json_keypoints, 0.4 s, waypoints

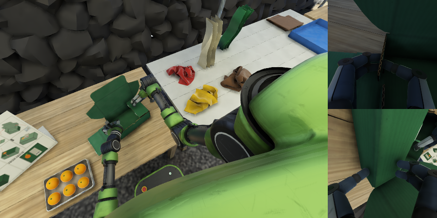R 616 -107 878, 7 64 -77, -41 72 56, 55, tips 0 -36 133, 12 38 135, -12 35 134. L 574 113 841, 81 25 -54, 28 -96 -3, 0, tips 0 5 126, 12 -8 131, -12 -9 130. Base. Head -29 60. Camera 90 -33 1669, 43 -24 -87, -48 -88 0
{"right": {"points": [607.7, -183.4, 969.8, 631.4, -133.7, 856.8, 601.0, -79.9, 898.9], "thumb": [0.0, -35.7, 132.7], "index": [11.5, 37.8, 134.9], "middle": [-11.5, 34.6, 134.0]}, "left": {"points": [477.3, 82.5, 905.8, 576.8, 103.0, 841.1, 571.2, 122.2, 841.7], "thumb": [0.0, 5.0, 126.5], "index": [11.5, -7.8, 130.8], "middle": [-11.5, -8.7, 129.9]}, "base": [0.0, 0.0, 0.000], "head": [-0.500, 1.052]}

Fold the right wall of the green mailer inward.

{"right": {"points": [604.4, -187.5, 952.8, 613.5, -138.8, 838.0, 591.3, -87.0, 879.6], "thumb": [0.0, -34.8, 132.6], "index": [11.5, 34.8, 134.9], "middle": [-11.5, 27.3, 130.4]}, "left": {"points": [475.2, 81.9, 900.5, 576.0, 102.0, 837.8, 570.5, 121.2, 838.3], "thumb": [0.0, -10.5, 114.1], "index": [11.5, 6.1, 122.3], "middle": [-11.5, 7.3, 119.1]}}
